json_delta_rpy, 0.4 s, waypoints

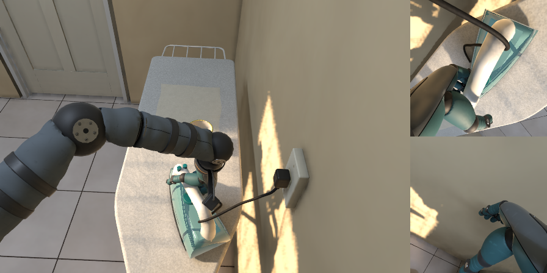R 382 20 1421, 0 0 -100, 100 0 0, 96, tips 15 -12 123, 21 106 124, 4 106 125, -13 107 122, -28 104 102. L 353 513 999, -76 19 -62, -65 -20 73, 54, tips 15 -12 124, 22 -80 125, 4 -82 125, -12 -82 122, -27 -85 109. Camera 404 78 1653, 0 68 -73, 100 3 4

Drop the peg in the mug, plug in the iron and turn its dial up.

{"right": {"position": {"x": 0.9, "y": 0.6, "z": -0.2}, "rotation": {"roll": 0.0, "pitch": 0.1, "yaw": 0.0}}, "left": {"position": {"x": 13.7, "y": 3.8, "z": -3.5}, "rotation": {"roll": 0.1, "pitch": 0.5, "yaw": 0.0}, "grip": 0.67, "thumb": {"thumb_x": 0.1, "thumb_y": 0.6, "thumb_z": 0.8}, "index": {"index_x": 0.0, "index_y": -19.4, "index_z": -1.0}, "middle": {"middle_x": 0.0, "middle_y": -0.2, "middle_z": 0.0}, "ring": {"ring_x": 0.0, "ring_y": -0.2, "ring_z": 0.0}, "little": {"little_x": 0.1, "little_y": 0.0, "little_z": 0.0}}}
